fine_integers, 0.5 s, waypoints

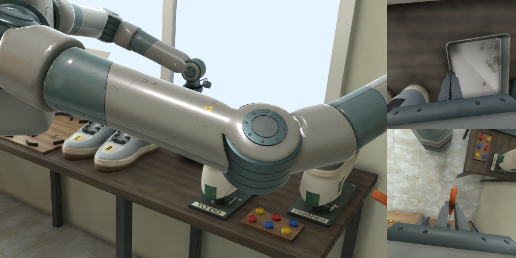R 759 -376 244, 5 10 -99, 71 70 11, 16. L 557 483 42, 0 0 -100, 75 -66 0, 2. Base. Camera 198 -1018 637, 23 91 -33, 97 -22 6
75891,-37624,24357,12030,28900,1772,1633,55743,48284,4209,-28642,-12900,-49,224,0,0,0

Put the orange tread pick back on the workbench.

77382,-41865,24307,16621,26751,71,0,55741,48274,2114,-28694,-12908,-131,0,-1,3,5
